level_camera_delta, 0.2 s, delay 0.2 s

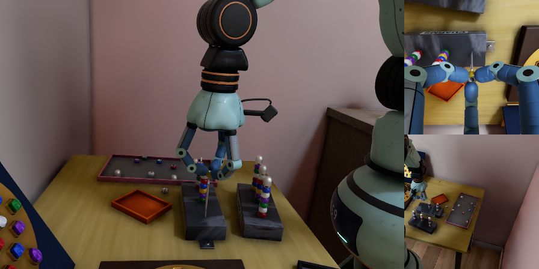R 33 215 473, 1 100 1, -41 1 -91, 10, tips 0 -13 133, 12 6 133, -12 6 133. Base. Camera 1150, 3 29 96, 100 -9 0

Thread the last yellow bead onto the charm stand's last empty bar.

R500518500500500500496t500501500i498499499m502499498 B500500500
